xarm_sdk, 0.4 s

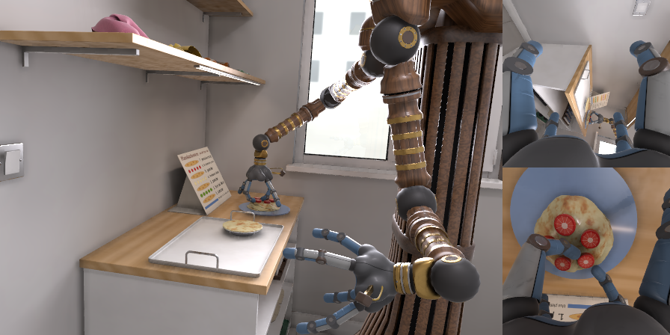R 554 -466 49, 0 0 -100, 64 77 0, 36, tips 0 -28 163, 146 0 157, 0 28 163, -146 0 157. L 239 560 143, 92 -31 -25, 39 62 68, 195, tips 0 110 179, 110 0 179, 0 -110 179, -110 0 179. Base. Camera 213 1417 512, 20 -97 -16, -98 -21 5
right.set_servo_cartesian([553.6, -465.7, 48.9, -179.8, 0.0, 140.5])
right.set_gripper_position(156)
right.move_thumb(0.0, -27.7, 162.8)
right.move_index(145.6, 0.0, 157.3)
right.move_middle(-0.2, 27.8, 162.9)
right.move_ring(-145.8, 0.1, 157.2)
left.set_servo_cartesian([239.1, 559.7, 143.4, 110.5, 43.8, 86.1])
left.set_gripper_position(850)
left.move_thumb(0.0, 109.7, 178.9)
left.move_index(109.7, 0.0, 178.9)
left.move_middle(-0.4, -110.0, 178.8)
left.move_ring(-109.8, 0.0, 178.8)
base.move(0.0, 0.0, 0.0)

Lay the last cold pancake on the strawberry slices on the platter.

right.set_servo_cartesian([553.1, -464.2, 50.3, -179.8, 0.0, 140.5])
right.set_gripper_position(155)
right.move_thumb(0.0, -27.2, 162.6)
right.move_index(145.5, 0.0, 157.5)
right.move_middle(-0.2, 27.4, 162.3)
right.move_ring(-145.4, 0.2, 157.8)
left.set_servo_cartesian([239.2, 559.5, 143.4, 110.6, 43.8, 86.1])
left.move_middle(0.0, -109.8, 178.8)
base.move(0.1, 0.0, 0.0)
